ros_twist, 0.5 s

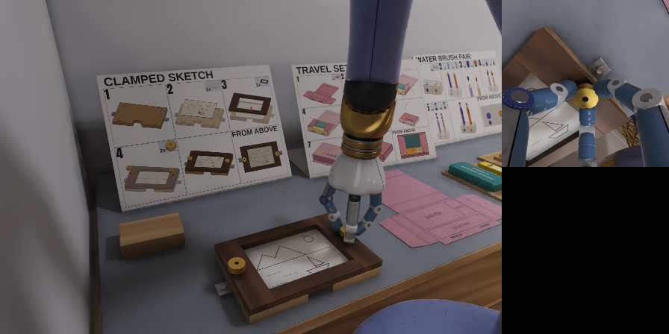R 383 -75 46, 0 -1 -100, -97 -23 0, 20, tips 0 -18 146, 16 9 146, -14 11 146. Base. Camera 61 313 396, 78 -46 -43, -50 -86 1

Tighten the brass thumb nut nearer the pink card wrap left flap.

twist: {linear: {x: 0.000, y: 0.001, z: 0.000}, angular: {x: 0.00, y: 0.00, z: 0.47}}
gripper: {position: 0.022}
thumb: {thumb_x: 0.000, thumb_y: -0.032, thumb_z: 0.015}
index: {index_x: 0.054, index_y: 0.009, index_z: 0.028}
middle: {middle_x: -0.034, middle_y: 0.038, middle_z: 0.026}
cmd_vel: {linear: {x: 0.000, y: 0.000}, angular: {z: 0.000}}
